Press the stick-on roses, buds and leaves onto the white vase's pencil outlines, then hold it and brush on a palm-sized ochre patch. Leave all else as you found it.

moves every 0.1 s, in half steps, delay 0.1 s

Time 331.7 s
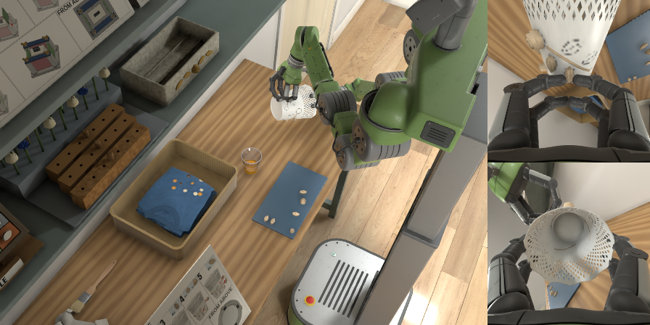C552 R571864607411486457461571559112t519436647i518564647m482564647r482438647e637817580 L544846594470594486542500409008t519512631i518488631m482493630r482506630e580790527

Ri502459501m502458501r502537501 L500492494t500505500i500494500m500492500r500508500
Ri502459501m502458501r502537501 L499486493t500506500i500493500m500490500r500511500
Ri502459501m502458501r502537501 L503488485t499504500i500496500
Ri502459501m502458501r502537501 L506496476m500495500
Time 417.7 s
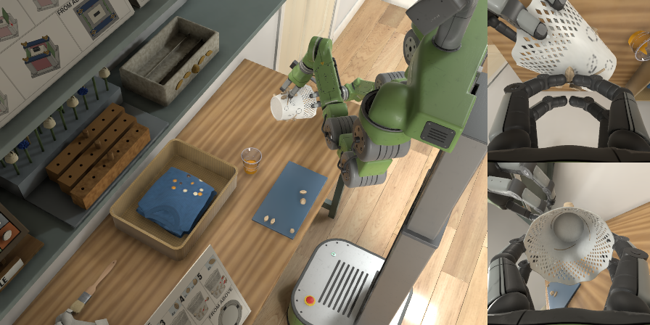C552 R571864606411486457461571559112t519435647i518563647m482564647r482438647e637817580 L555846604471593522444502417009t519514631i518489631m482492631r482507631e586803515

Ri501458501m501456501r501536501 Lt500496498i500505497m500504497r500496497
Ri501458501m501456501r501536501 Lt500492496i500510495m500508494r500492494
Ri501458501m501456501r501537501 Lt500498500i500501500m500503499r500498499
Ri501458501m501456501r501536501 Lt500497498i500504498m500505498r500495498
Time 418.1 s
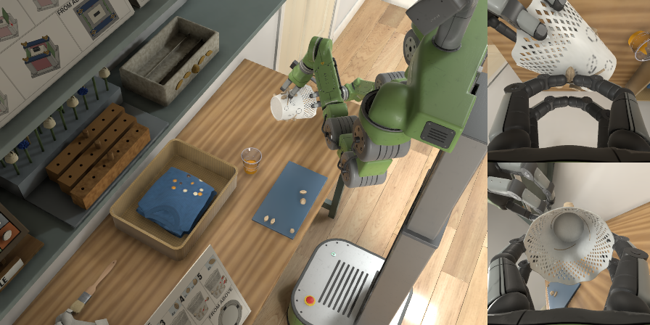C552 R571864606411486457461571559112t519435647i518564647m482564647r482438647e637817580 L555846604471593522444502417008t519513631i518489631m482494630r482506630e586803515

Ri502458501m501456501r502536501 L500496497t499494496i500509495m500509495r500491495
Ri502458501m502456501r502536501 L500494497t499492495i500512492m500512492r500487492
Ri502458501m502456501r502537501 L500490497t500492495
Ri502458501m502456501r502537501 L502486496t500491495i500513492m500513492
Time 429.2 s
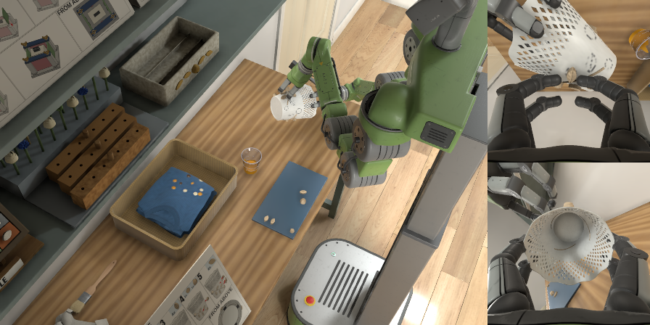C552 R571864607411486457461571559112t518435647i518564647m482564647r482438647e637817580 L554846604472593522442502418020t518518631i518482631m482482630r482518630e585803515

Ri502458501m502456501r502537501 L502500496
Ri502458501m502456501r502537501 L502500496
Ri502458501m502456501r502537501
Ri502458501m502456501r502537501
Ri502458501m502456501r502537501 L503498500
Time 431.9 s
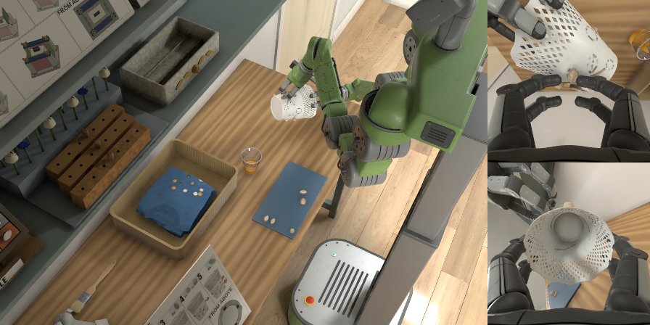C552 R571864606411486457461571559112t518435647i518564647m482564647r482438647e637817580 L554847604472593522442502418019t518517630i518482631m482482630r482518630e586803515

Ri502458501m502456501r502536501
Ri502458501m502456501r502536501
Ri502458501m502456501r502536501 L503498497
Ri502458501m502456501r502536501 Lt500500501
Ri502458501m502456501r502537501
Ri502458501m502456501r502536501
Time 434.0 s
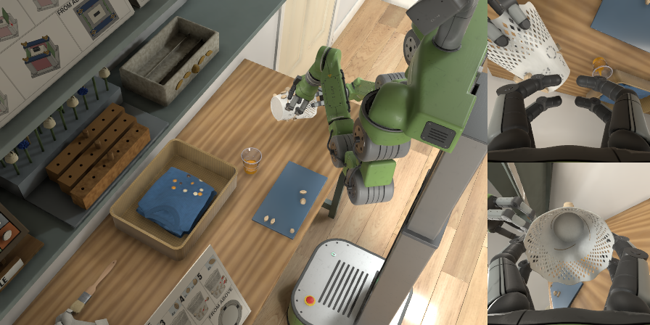C552 R571864606411486457463577552112t518435647i518564647m482564647r482438647e637819579 L556845575465593509491506401020t518518630i518482631m482482630r482518630e590807495

R500498497467494486500i502458501m502456501r502537501e502512490 L499556388498436494500
R502498499465494483500i502458501m502456501r502537501 L498558389498436494500
R500498497462494483500i502458501m502456501r502537501 L498562389498436494500
R500496497462496483500i502458501m502456501r502536501 L498562389498438494500
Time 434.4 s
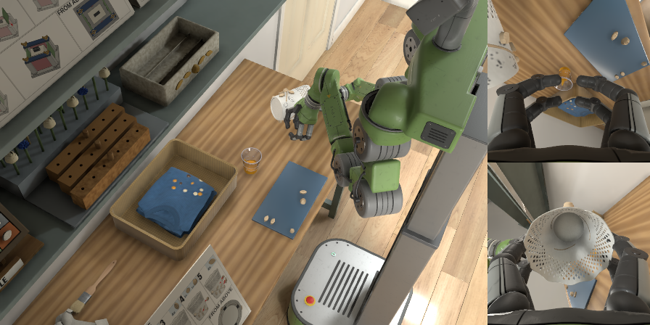C552 R571864607411486457471591530112t518435647i518564647m482564647r482438647e638819578 L556856553469595494535506407020t518518630i518482631m482482630r482518630e591810480

R500498497462494483500i502458501m502456501r502536501 L498560389496440495500
R502498499465494483500i502458501m502456501r502537501 L498560389496440495500
R500498497466494484500i502458501m502456501r502537501 L498560389496442495500
R500498497467496486500i502458501m502456501r502537501 L498558389495444497500
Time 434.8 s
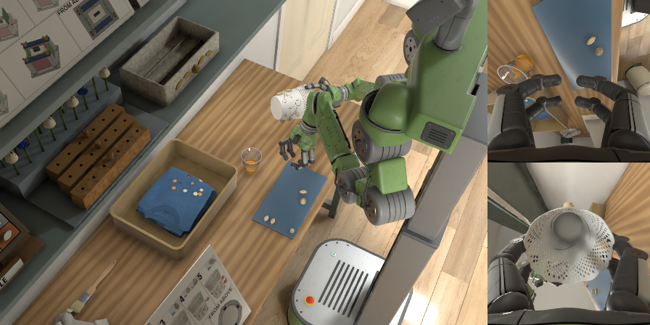C552 R571864607411486457483598504112t518435647i518564647m482564647r482438647e637818580 L555869531478596481571502430020t518518630i518482631m482482630r482518630e594810468

R500496497473496486500i502458501m502456501r502536501 L499556388496446498500
R502496499478496490500i502458501m502456501r502536501 L499554388496448498500
R502498496488498495500i502458501m502456501r502536501 L501554387494450500500
Ri502458501m502456501r502537501 L502552388494452502500
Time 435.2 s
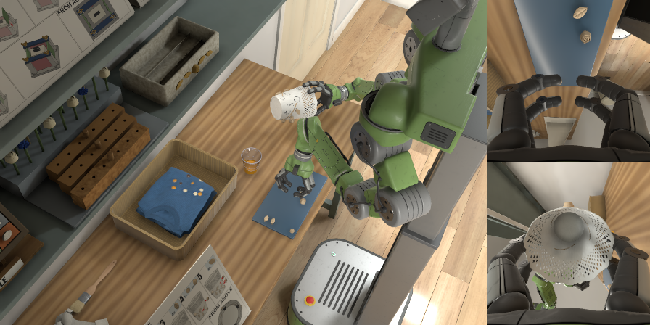C552 R571864607411486457492599485112t518435647i518564647m482564647r482438647e637817581 L555880508489595472592499461020t518518630i518482631m482482630r482518630e599810457

Ri502458501m502456501r502537501 L505554394495456504500
Ri502458501m502456501r502536501 L504554405497460503500
Ri502458501m502456501r502536501 L503546435497472503500
R502498499498500501500i502458501m502456501r502536501 L502532465498484501500
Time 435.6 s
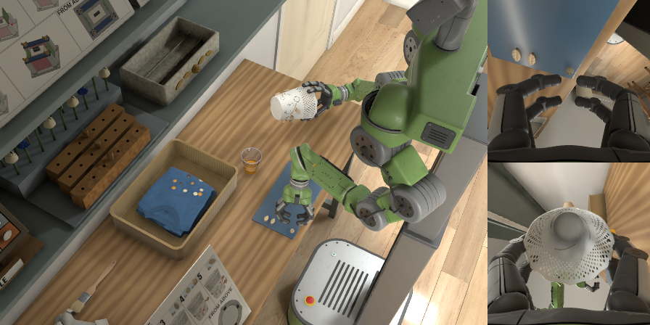C552 R571864606411486457492599485112t518435647i518564647m482564647r482438647e637817581 L556891487498594467600499491020t518518630i518482631m482482630r482518630e606811453

Ri502458501m502456501r502537501 L501518486498494501500
Ri502458501m502456501r502537501 L500508494
Ri502458501m502456501r502536501
Ri502458501m502456501r502536501
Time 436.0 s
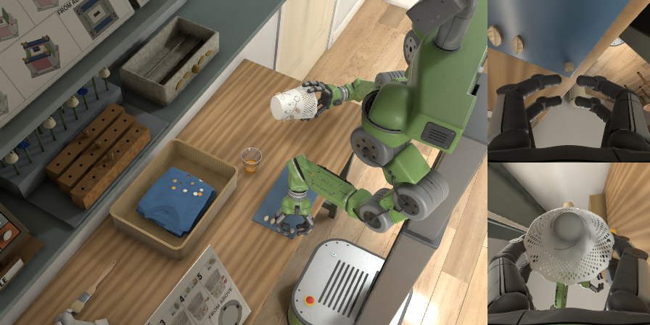C552 R571864606411486457492598484112t518435647i518564647m482564647r482438647e637817581 L556895485499594466600500495020t518518630i518482631m482482630r482518630e607812453

Ri502458501m502456501r502536501
Ri502458501m502456501r502537501
Ri502458501m502456501r502537501 Lt500501500i500499500m500499500r500501500
Ri502458501m502456501r502536501 L502502499
Ri502458501m502456501r502536501 L500506497
Ri502458501m502456501r502536501 L500508497t500501500r500501500
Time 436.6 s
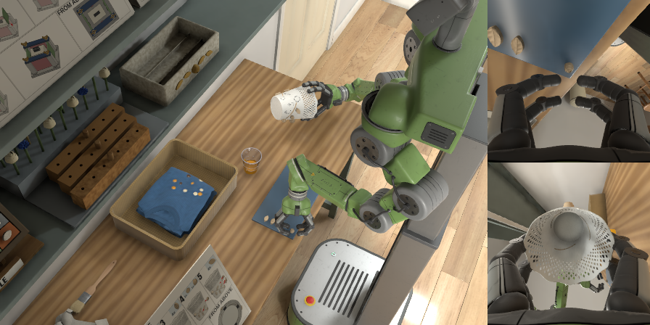C552 R571864606411486457492598484112t518435647i518564647m482564647r482438647e637817581 L556895485499594466600500495021t518518630i518481631m482481630r482518630e607812453

Ri502458501m502456501r502537501 L500510497
Ri502458501m502456501r502537501 L502514499
Ri502458501m502456501r502536501 L502520499
Ri502458501m502456501r502536501 L500518500
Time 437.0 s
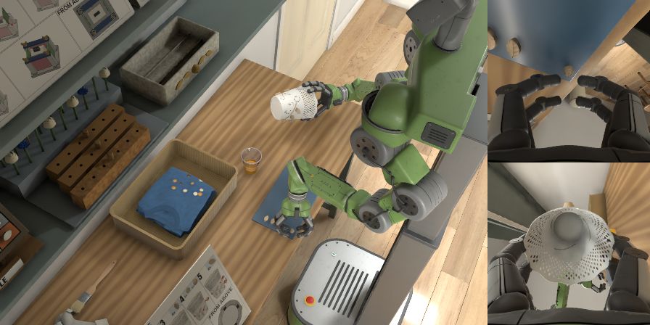C552 R571864606411486457492598484112t518435647i518564647m482564647r482438647e637817581 L556898485499594466600500495022t518519630i518481631m482481630r482519631e606813453

Ri502458501m502456501r502536501 L500512497
Ri502458501m502456501r502537501
Ri502458501m502456501r502537501 L500500500
Ri502458501m502456501r502536501
Ri502458501m502456501r502536501
Ri502458501m502456501r502536501 Le505512493
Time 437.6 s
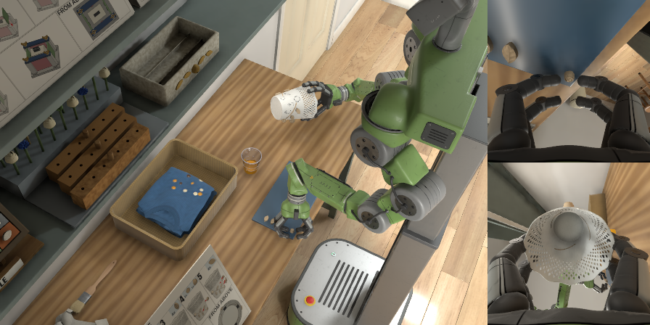C552 R571864606411486457492598484112t518435647i518564647m482564647r482438647e637817581 L556900485499594466600500495022t518519630i518481631m482481630r482519631e606814454

Ri502458501m502456501r502537501
Ri502458501m502456501r502537501 Lt500495500i500505500m500505500r500495500
Ri502458501m502456501r502536501
Ri502458501m502456501r502536501 Lt500495500i500505500m500505500r500495500
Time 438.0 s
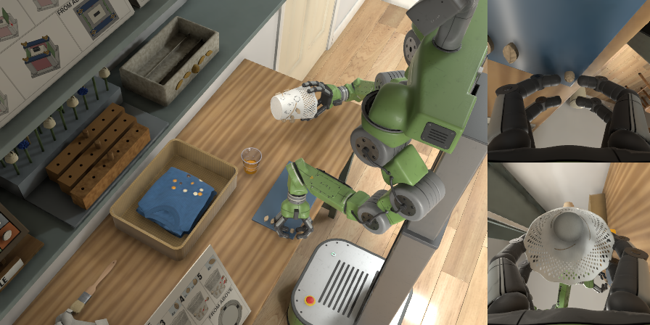C552 R571864606411486457492598484112t518435647i518564647m482564647r482438647e637817581 L556900485498594466600500495021t518518630i518482631m482482630r482518631e606815453

Ri502458501m502456501r502536501 Lt500497500i500505500m500505500r500495500
Ri502458501m502456501r502537501 Lt500498500i500505500m500505500r500495500
Ri502458501m502456501r502537501 Lt500497500i500505500m500505500r500495500
Ri502458501m502456501r502536501 Lt500502500i500500499m500505500r500495500
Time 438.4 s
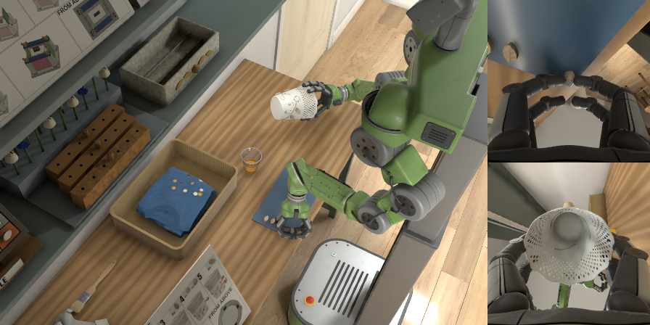C552 R571864606411486457492598484112t518435647i518564647m482564647r482438647e637817581 L556900485498594466600500495010t518513631i518488631m482489631r482511631e606815453

Ri502458501m502456501r502536501 Li500500499m500505500r500495500
Ri502458501m502456501r502536501 Lm500505500r500495500
Ri502458501m502456501r502537501 Lt500496499i500506498m500503498r500497498
Ri502458501m502456501r502537501 Lt500495498i500507497m500503497r500496497
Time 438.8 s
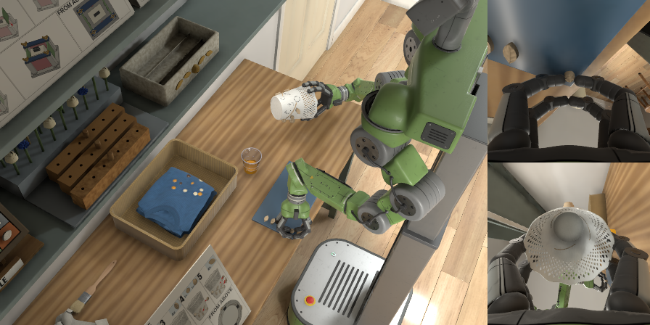C552 R571864606411486457492598484112t518435647i518564647m482564647r482438647e637817581 L556900485499594466600500495012t518515630i518487631m482494631r482507631e606815453

Ri502458501m502456501r502536501 Lt500494498i500508497m500504496r500496496
Ri502458501m502456501r502536501 Li500509496m500505497r500495497
Ri502458501m502456501r502536501 Lt500494498m500506497r500494497
Ri502458501m502456501r502536501 L503498497t500494497i500511495m500506497r500494497
Ri502458501m502456501r502536501 L502496496t500493496i500512494m500507496r500493496
Ri502458501m502456501r502537501 L500492497
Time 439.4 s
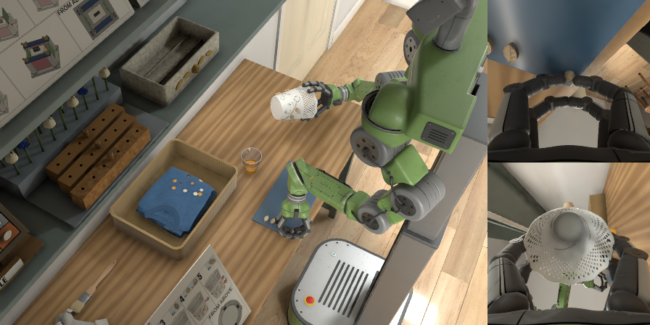C552 R571864606411486457492598484112t518435647i518564647m482564647r482438647e637817581 L556900485499594466600500495009t518513631i518488632m482494630r482506630e606815453

Ri502458501m502456501r502537501 L499488498t500492495i500513492m500509495r500492495
Ri502458501m502456501r502536501 L501472507501506502500i500514491m500509494r500491494
Ri502458501m502456501r502536501 L501446520500518500500
Ri502458501m502456501r502536501 L499426543500536500500
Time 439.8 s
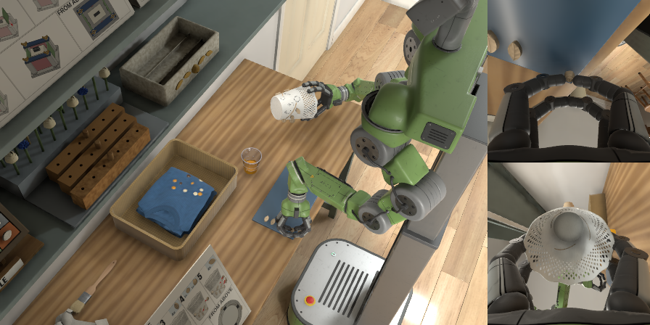C552 R571864606411486457492598484112t518435647i518564647m482564647r482438647e637817581 L556897485498594466600500494009t518513631i518488632m482494629r482506630e607814453

Ri502458501m502456501r502536501 L496420569500552500500
R500498500500500500500i502458501m502456501r502536501 L496424588500560500500
Ri502458501m502456501r502536501 L493428597500564500500
Ri502458501m502456501r502536501 L493434600500566500500
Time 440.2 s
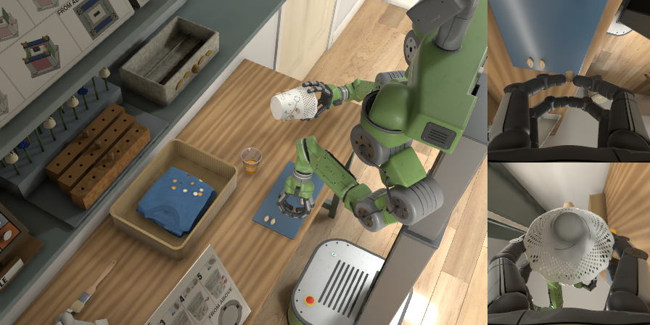C552 R571864606411486457492598484112t518435647i518564647m482564647r482438647e637817581 L555882498487594469593501462009t518513631i518488632m482494629r482506629e602810452

R500498497i502458501m502456501r502537501 L493438603500568500500
Ri502458501m502456501r502537501 L496442603500568497500
Ri502458501m502456501r502536501 L494442605502568499500
Ri502458501m502456501r502536501 L494444605502568499500
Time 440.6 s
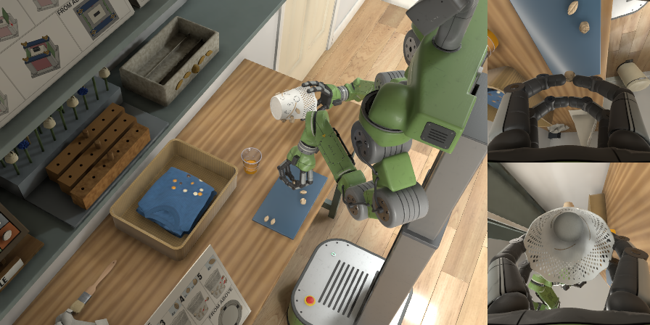C552 R571864606411486457492598484112t518435647i518564647m482564647r482438647e637817581 L553867522473594479560500420009t518513631i518488632m482494629r482506629e595810464

Ri502458501m502456501r502536501 L493446606500568500500
Ri502458501m502456501r502536501 L493446606500568500500
Ri502458501m502456501r502536501 L493448606503570500500
Ri502458501m502456501r502536501 L493450606503570500500
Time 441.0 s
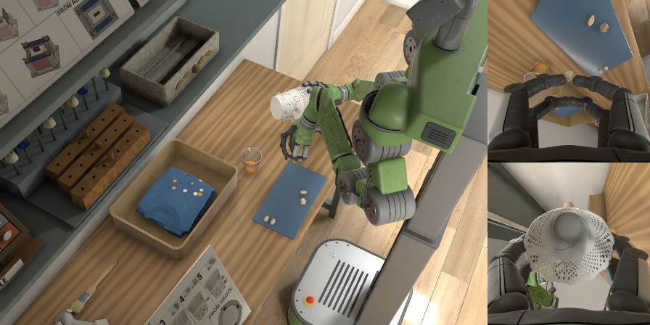C552 R571864606411486457492598484112t518435647i518564647m482564647r482438647e637817581 L551856545466594494516499401009t518513631i518488632m482494629r482506629e591810476

Ri502458501m502456501r502536501 L491450607503570500500
Ri502458501m502456501r502536501 L491452607501572502500
Ri502458501m502456501r502536501 L491454607503574500500
Ri502458501m502456501r502536501 L491458610502574499500
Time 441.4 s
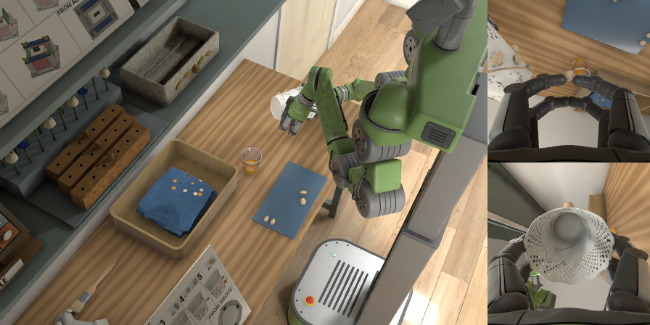C552 R571864606411486457492598484112t518435647i518564647m482564647r482438647e637817581 L549847568468594511466500406009t518513631i518488632m482494629r482506629e588808491

Ri502458501m502456501r502536501 L488462610502574499500
Ri502458501m502456501r502536501 L488472607503574500500
Ri502458501m502456501r502536501 L490484600503572500500
Ri502458501m502456501r502536501 L494500576503560500500t501491494m500510494r500490494
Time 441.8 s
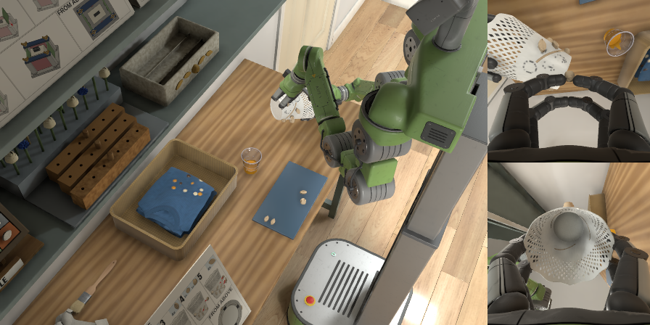C552 R571864607411486457492598484112t518435647i518564647m482564647r482438647e637817581 L547841588477594524428500430009t518513631i518488632m482494629r482506629e583805503

Ri502458501m502456501r502536501 L495514544503540500500
Ri502458501m502456501r502536501 L497518515503520500500
Ri502458501m502456501r502536501 L501512502
Ri502458501m502456501r502536501
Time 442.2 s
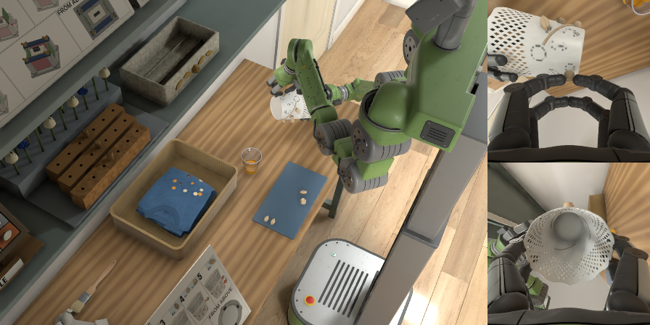C552 R571864607411486457492598484112t518435647i518564647m482564647r482438647e637817580 L546842600485594530410500456009t519513631i518488632m482494629r482506629e579803510

Ri502458501m502456501r502536501 L502500496500502500500
Ri502458501m502456501r502536501
Ri502458501m502456501r502536501 L500500497500500500500
Ri502458501m502456501r502536501 L500500497
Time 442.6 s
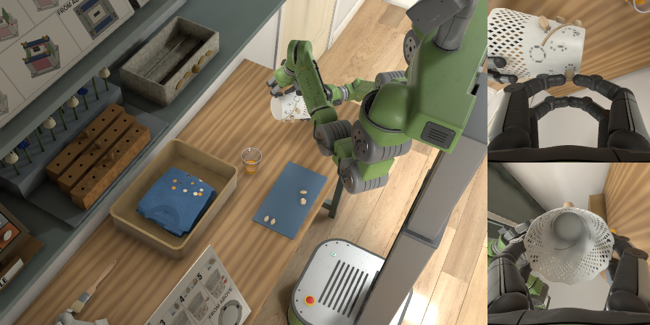C552 R571864607411486457492598484112t518435647i518564647m482564647r482438647e637817581 L546843600486594531410500457009t519513631i518488632m482494629r482506630e579804510

Ri502458501m502456501r502536501 L500504497
Ri502458501m502456501r502536501 L499512496
Ri502458501m502456501r502536501 L499516496
Ri502458501m502456501r502536501 L500514494
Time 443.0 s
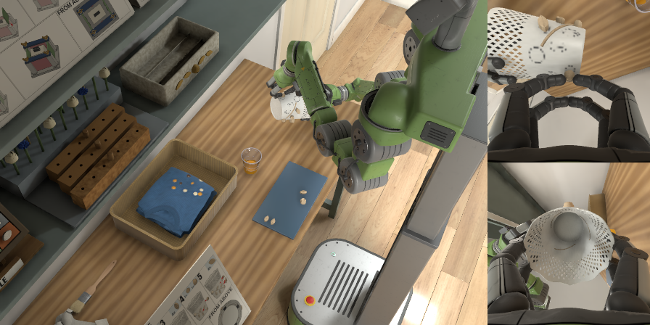C552 R571864606411486457492598484112t518435647i518564647m482564647r482438647e637817581 L546845600486594531410500457009t519513631i518488632m482494629r482506630e579804510

Ri502458501m502456501r502536501
Ri502458501m502456501r502536501
Ri502458501m502456501r502536501 L500498497
Ri502458501m502456501r502536501
Ri502458501m502456501r502536501
Ri502458501m502456501r502536501 Lt500495497i500508496m500505497r500495497
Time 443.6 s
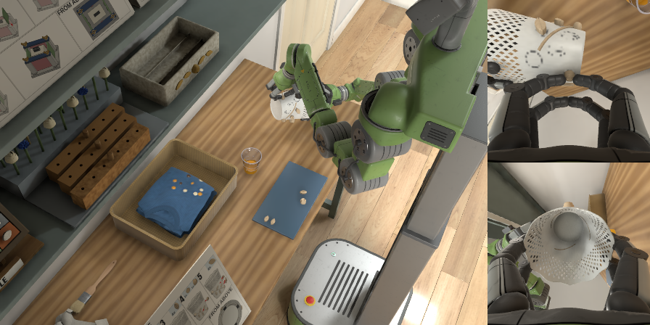C552 R571864607411486457492598484112t518435647i518564647m482564647r482438647e637817581 L546846600486594531410500457009t519513631i518488632m482494629r482506629e579805509

Ri502458501m502456501r502536501 Lt500501500i500501500m500501500r500499500
Ri502458501m502456501r502536501 Li500499500m500499500r500501500
Ri502458501m502456501r502536501 Lt500502500i500498500m500498500r500502500
Ri502458501m502456501r502536501 L499492498t500503500i500497500m500498500r500502500
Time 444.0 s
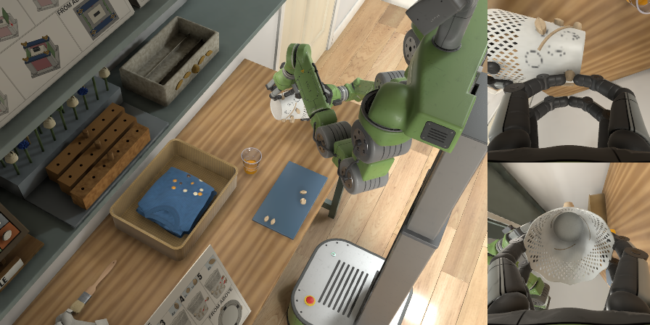C552 R571864607411486457492598484112t518435647i518564647m482564647r482438647e637817581 L546846600486594531410500457010t519514631i518488632m482493630r482507630e579805509

Ri502458501m502456501r502536501 L498482501t500504500i500496500m500496500r500504500
Ri502458501m502456501r502536501 L492480499t500506499i500493499m500489500r500510500
Ri502458501m502456501r502536501 L481488493t499503499i500495499r500510500
Ri502458501m502456501r502536501 L480500488i500497499
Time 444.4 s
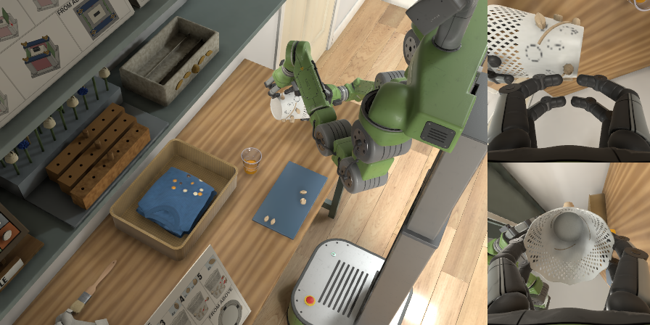C552 R571864607411486457492598484112t518435647i518564647m482564647r482438647e637817581 L544843600485594531410500456022t519520631i518481631m482484630r482515630e578804510

Ri502458501m502456501r502536501 L488504492m500497501r500504501
Ri502458501m502456501r502536501 L498508494
Ri502458501m502456501r502536501 L500508497
Ri502458501m502456501r502536501 L503506497
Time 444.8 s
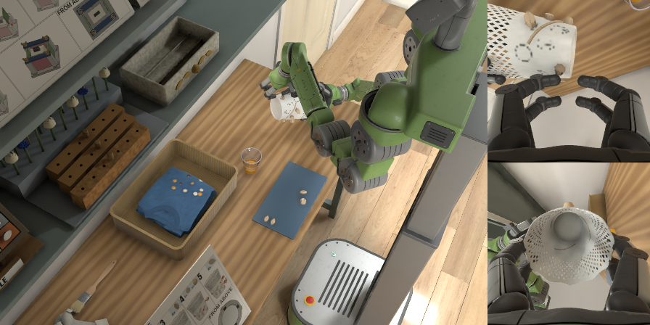C552 R571864606411486457493598484112t518436647i518564647m482564647r482438647e637817581 L542845600486594531410501457023t518519630i518481630m482481631r482519631e578804510

Ri502458501m502456501r502536501
Ri502458501m502456501r502536501 L502498496
Ri502458501m502456501r502536501 L502490496
Ri502458501m502456501r502536501 L507490499i500499501
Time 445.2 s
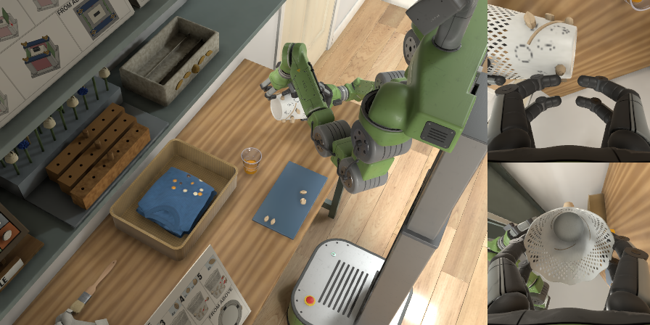C552 R571864607411487457493599484112t518435647i518564647m482564647r482438647e637817580 L543845600486594531410500457022t518519630i518481630m482481631r482519631e578804510

Ri502458501m502456501r502536501 L515494503
Ri502458501m502456501r502536501 L517504504
Ri502458501m502456501r502536501 L510512502
Ri502458501m502456501r502536501 L503514497
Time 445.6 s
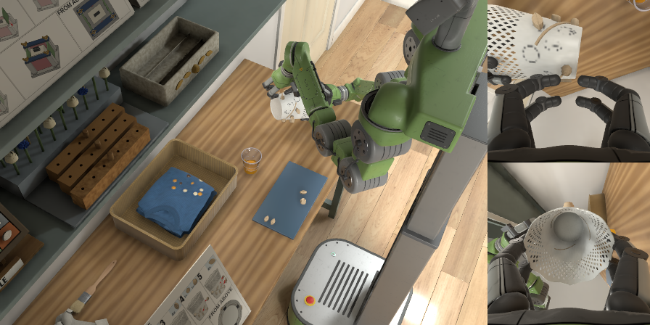C552 R571864607411486457492598484112t518435647i518564647m482564647r482438647e637817581 L545845601486594531410500457023t518519630i518481631m482481631r482519631e579804510

Ri502458501m502456501r502536501
Ri502458501m502456501r502536501 L499500496
Ri502458501m502456501r502536501
Ri502458501m502456501r502536501 L500498497
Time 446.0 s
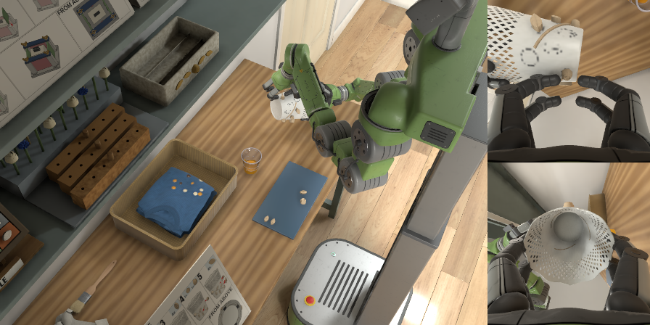C552 R571864607411486457492598484112t518435647i518564647m482564647r482438647e637817581 L545846601486594531410500457023t518519630i518481631m482481631r482519631e579805510

Ri502458501m502456501r502536501
Ri502458501m502456501r502536501
Ri502458501m502456501r502536501 L499498496
Ri502458501m502456501r502536501 L498496494
Ri502458501m502456501r502536501 L498496491
Ri502458501m502456501r502536501
Ri502458501m502456501r502536501 L499498496
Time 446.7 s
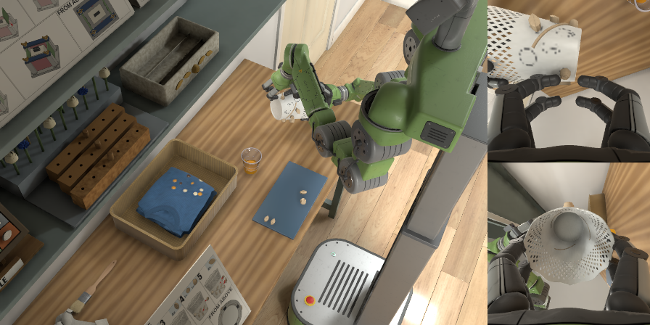C552 R571864607411486457492598484112t518435647i518564647m482564647r482438647e637817581 L544846600486594531410500457023t518519630i518481631m482481631r482519631e579805510

Ri502458501m502456501r502536501
Ri502458501m502456501r502536501
Ri502458501m502456501r502536501
Ri502458501m502456501r502536501
Ri502458501m502456501r502536501
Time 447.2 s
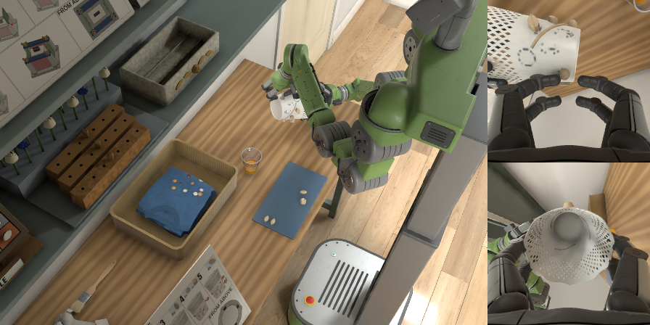C552 R571864607411486457492598484112t518435647i518564647m482564647r482438647e637817581 L544846600486594531410500457023t518519630i518481631m482481631r482519631e579805509

Ri502458501m502456501r502536501
Ri502458501m502456501r502536501 L503496497
Ri502458501m502456501r502536501 L506492498
Ri502458501m502456501r502536501 L514486504
Ri502458501m502456501r502536501 L523484512
Ri502458501m502456501r502536501 L524488513
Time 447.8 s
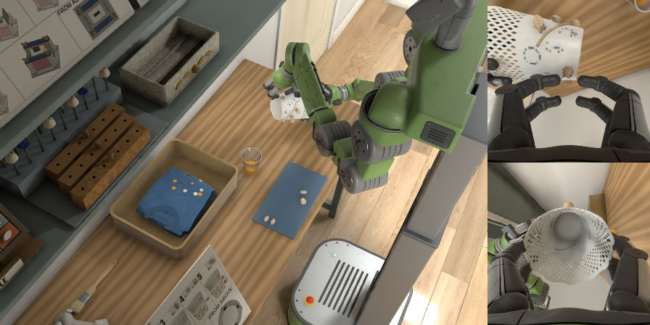C552 R571864606411486457492598484112t518435647i518564647m482564647r482438647e637817581 L546845601486594531410500457023t518519630i518481631m482481631r482519631e579804510

Ri502458501m502456501r502536501 L515498506
Ri502458501m502456501r502536501 L506506498
Ri502458501m502456501r502536501 L500508497
Ri502458501m502456501r502536501 L499506496
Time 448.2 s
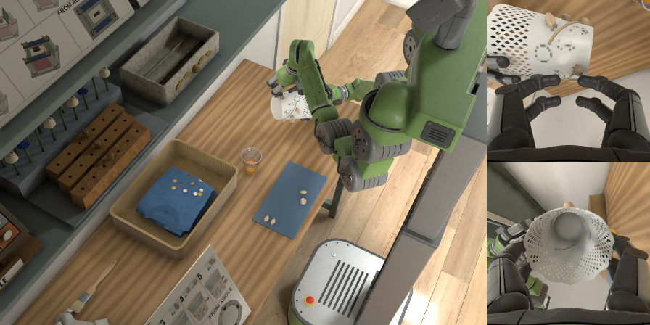C552 R571864607411486457492598484112t518436647i518564647m482564647r482438647e637817581 L548845603485594531410500457023t518519630i518481631m482481631r482519631e580804511

Ri502458501m502456501r502536501
Ri502457501m502456501r502536501 L502498496
Ri502457501m502456501r502536501 L500490497t500500501
Ri502458501m502456501r502536501 L498488494
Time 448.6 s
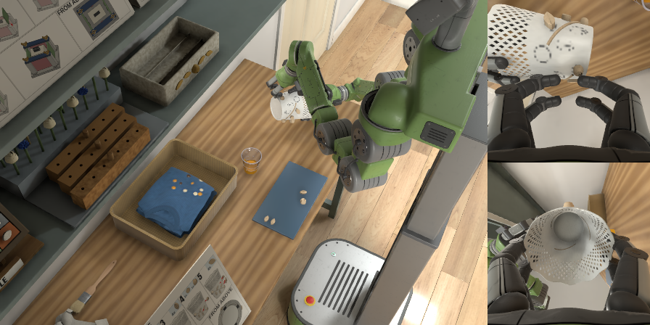C552 R571864606411487457493598484112t518435647i518564647m482564647r482438647e637817580 L548845602486594531410500457023t518519630i518481631m482481631r482519631e580804511

Ri502458501m502456501r502536501 L488492489
Ri502458501m502456501r502536501 L488504486
Ri502458501m502456501r502536501 L492514491
Ri502458501m502456501r502536501 L499516496
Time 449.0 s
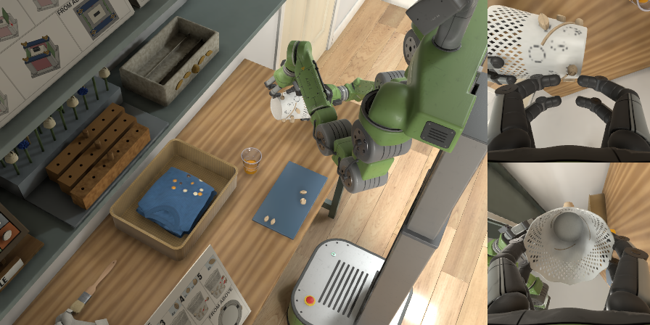C552 R571864607411486457492598484112t518435647i518564647m482564647r482438647e637817581 L546845601486594531410501457023t518519631i518481631m482481631r482519631e579804510

Ri502458501m502456501r502536501
Ri502458501m502456501r502536501
Ri502458501m502456501r502536501
Ri502458501m502456501r502536501 L502498496
Ri502458501m502456501r502536501
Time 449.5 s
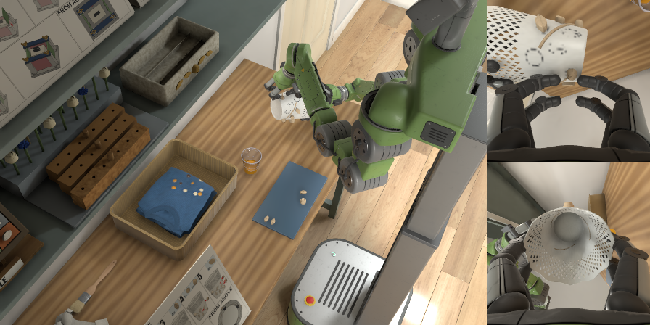C552 R571864607411486457492598484112t518435647i518564647m482564647r482438647e637817581 L546846601486594531410500457023t518519631i518481631m482481631r482519631e579804510

Ri502458501m502456501r502536501
Ri502458501m502456501r502536501
Ri502458501m502456501r502536501 L504496499
Ri502458501m502456501r502536501 L506496498
Ri502458501m502456501r502536501 L506496498
Ri502458501m502456501r502536501
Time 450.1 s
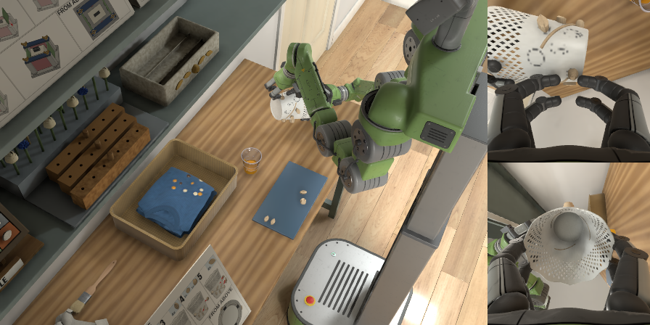C552 R571864607411486457492598484112t518435647i518564647m482564647r482438647e637817581 L547846601486594531410500457023t518519631i518481631m482481631r482519631e580804510

Ri502458501m502456501r502536501
Ri502458501m502456501r502536501
Ri502458501m502456501r502536501
Ri502458501m502456501r502536501
Ri502458501m502456501r502536501
Ri502458501m502456501r502536501
Ri502458501m502456501r502536501
Ri502458501m502457501r502536501 L503498497
Ri502458501m502457501r502536501
Ri502458501m502456501r502536501
Ri502458501m502456501r502536501
Ri502458501m502456501r502536501
Ri502458501m502456501r502536501
Ri502458501m502456501r502536501
Ri502458501m502457501r502536501 Lt501499499
Ri502458501m502457501r502536501
Ri502458501m502456501r502536501
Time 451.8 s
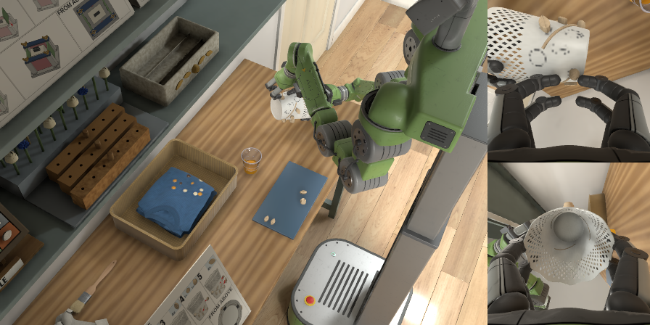C552 R571864607411486457492598484112t518435647i518564647m482564647r482438647e637817581 L547846601486594531410500457023t519519631i518481631m482481631r482519631e580804510

Ri502458501m502456501r502536501
Ri502458501m502456501r502536501
Ri502458501m502456501r502536501 L503498497
Ri502458501m502456501r502536501
Ri502458501m502456501r502536501
Ri502458501m502457501r502536501
Ri502458501m502457501r502536501 L499500496
Ri502458501m502456501r502536501 L496500495t499498500
Ri502458501m502456501r502536501 L495500494
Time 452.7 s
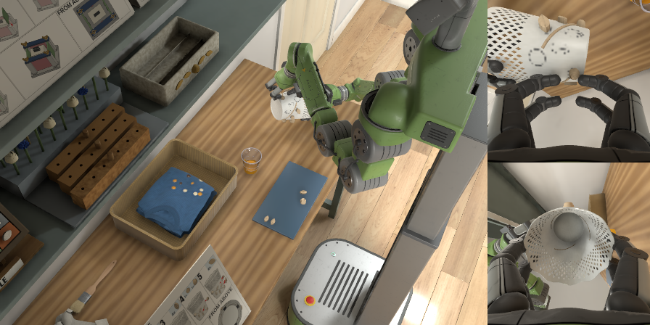C552 R571864607411486457492598484112t518435647i518564647m482564647r482438647e637817581 L547846601486594531410500457023t519519630i518481631m482481631r482519631e580804510

Ri502458501m502456501r502536501 L498498494501500502500
Ri502458501m502457501r502536501 L502498496t500501500
Ri502458501m502457501r502536501 L506496500
Ri502458501m502456501r502536501 L506496500
